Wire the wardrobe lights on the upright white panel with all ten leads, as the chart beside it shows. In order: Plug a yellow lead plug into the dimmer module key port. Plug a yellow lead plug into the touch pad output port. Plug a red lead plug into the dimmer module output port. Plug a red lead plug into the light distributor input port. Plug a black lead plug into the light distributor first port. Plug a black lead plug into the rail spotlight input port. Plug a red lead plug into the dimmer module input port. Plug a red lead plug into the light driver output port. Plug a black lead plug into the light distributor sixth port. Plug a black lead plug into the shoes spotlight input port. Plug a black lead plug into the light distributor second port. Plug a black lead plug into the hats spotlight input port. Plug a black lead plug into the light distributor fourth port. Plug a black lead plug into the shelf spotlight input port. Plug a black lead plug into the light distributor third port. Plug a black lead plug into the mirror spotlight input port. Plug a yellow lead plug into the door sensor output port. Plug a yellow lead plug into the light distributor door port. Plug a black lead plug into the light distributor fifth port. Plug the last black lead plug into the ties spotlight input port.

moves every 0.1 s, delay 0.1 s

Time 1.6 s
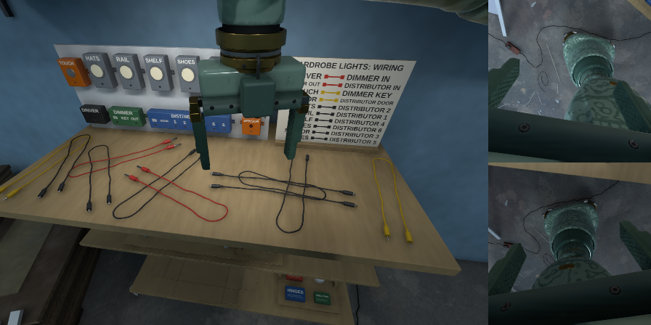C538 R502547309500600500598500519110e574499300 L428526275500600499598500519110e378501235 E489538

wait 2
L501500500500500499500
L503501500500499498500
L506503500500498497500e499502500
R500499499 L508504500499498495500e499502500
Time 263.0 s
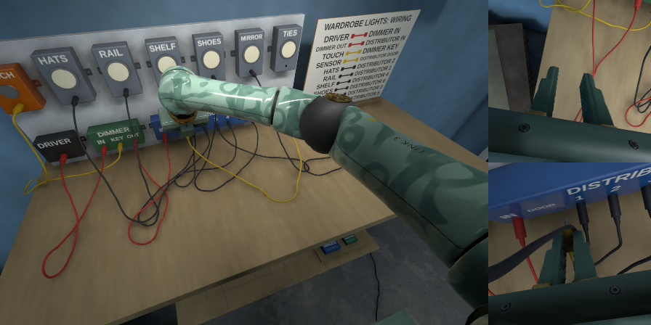C545 R458599375483587547594500533010e535550320 L389569302483586549594500533027e368519210 E480545

R484513501501500501500
R492507502
hold
R500500500
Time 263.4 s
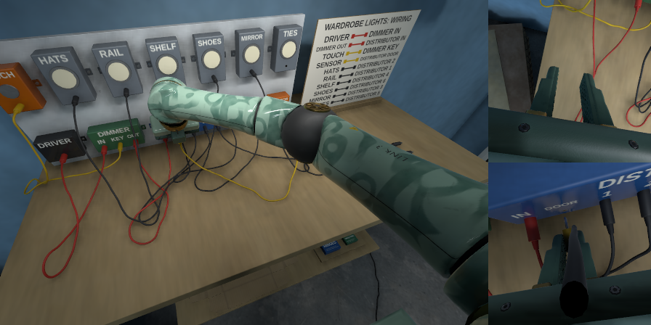C545 R453603375483586548594500534010e528552317 L390569302483586548594500533027e368519210 E480545

hold
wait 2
R501499500
R502498501499500500500
R501498503
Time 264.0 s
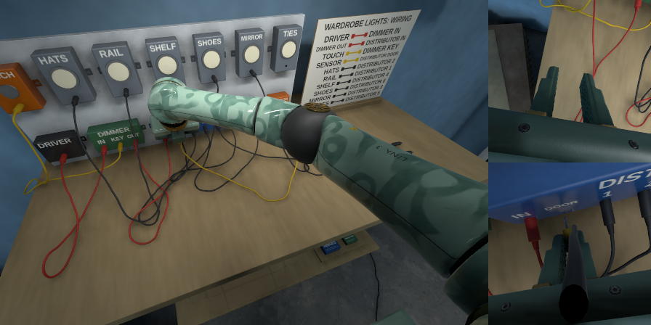C545 R453603375483586548594500534010e527552317 L390569302483586549594500533027e368519210 E480545

R500498505
R498499505
R498500505
R498500506
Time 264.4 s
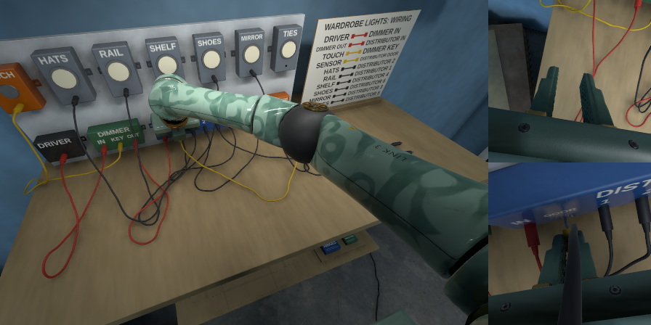C545 R453603377483587547594500534010e526552316 L390569302483586549594500533027e368519210 E480545

R498500508
R498501509
R497501510
R497501512501500500500
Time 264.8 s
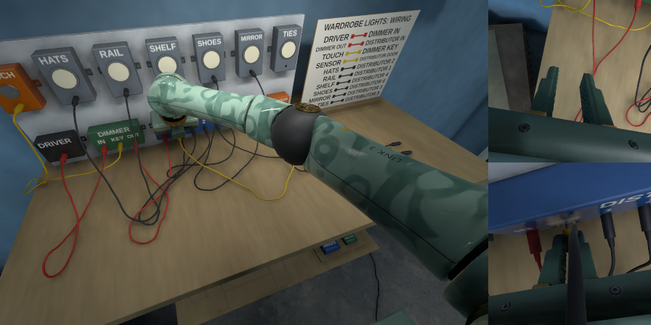C545 R452602379483587546594501534010e522551315 L389568302483586549594500533027e368519211 E480545

R497502513502500500500
hold
hold
hold
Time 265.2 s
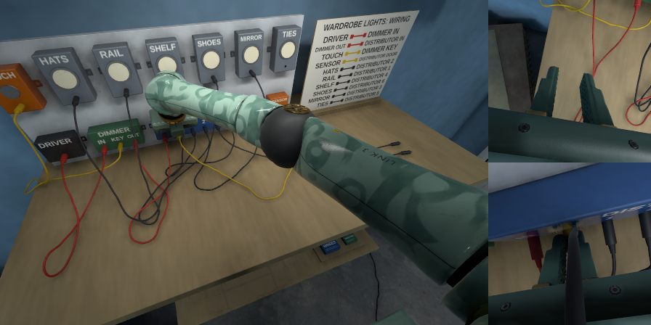C545 R451602381483587546594500534010e518550313 L389568302483586549594500533027e368519211 E480545

R499501504
R500500501501500501514
R500500500
hold
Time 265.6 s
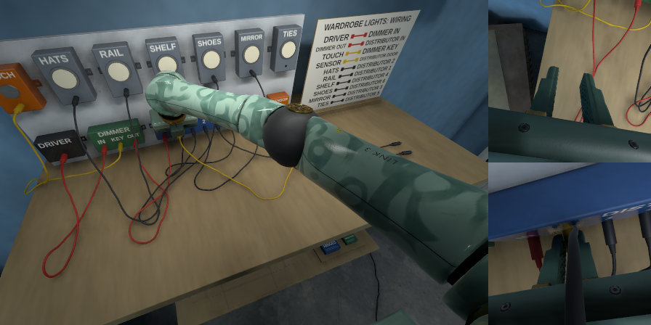C545 R451602380483587547594500534024e520551313 L390569302483586549594500533027e368519210 E480545

hold
R501499500
R502493497
R504486492
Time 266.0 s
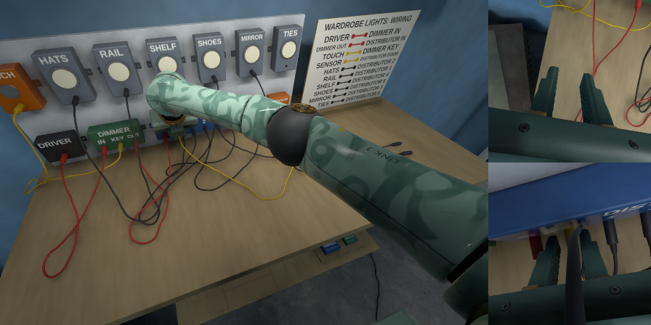C545 R451602380483586547594500534024e521551314 L390569302483586549594500533027e368519210 E480545

R509479478
R516476463499501500522e539492517
R525479453499505500500e542491516
R532486448499509500500e539490513
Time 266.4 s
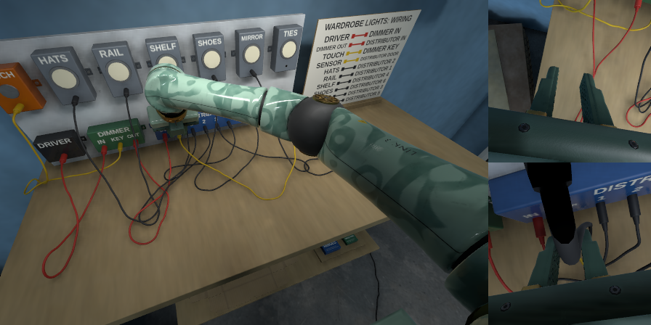C545 R455595371483586548594500533026e532549319 L390569302483586549594500533027e368519210 E480545

R538493449499513500500
R545496454498516499500
R554498464498517499500
R561499475498518499500
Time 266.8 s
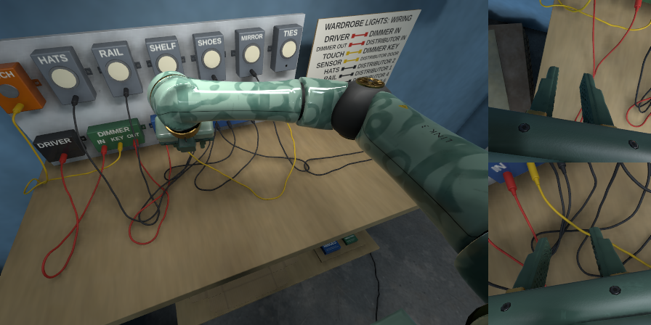C545 R470590351490586550599501517046e548545323 L390568302483586549594500533027e368519210 E480545

R565501487498518499500
R567501496499517499500
R567501504499517499500
R567501509499518499500
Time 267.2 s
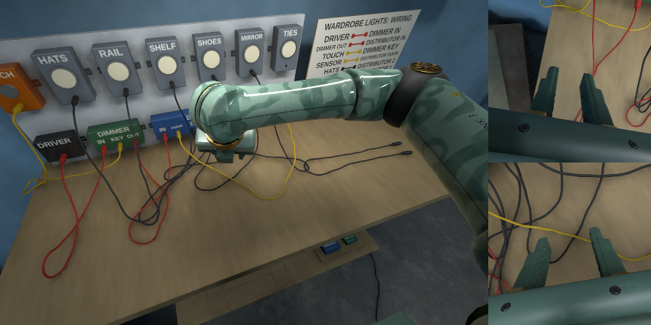C545 R496590345502586551600502492046e567540323 L390568302483586549594500533027e368519210 E480545

R566501512499518499500
R566500514499517499500
R566500515499517499500
R566501516500518499500
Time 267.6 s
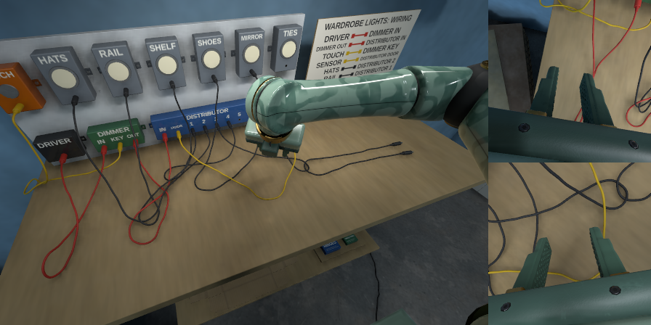C545 R523591350515587548595501468046e588538318 L390568302483586549594500533027e368519210 E480545

R565501517500518499500
R565501517500517499500
R565501516500517500500
R565501515500517500500
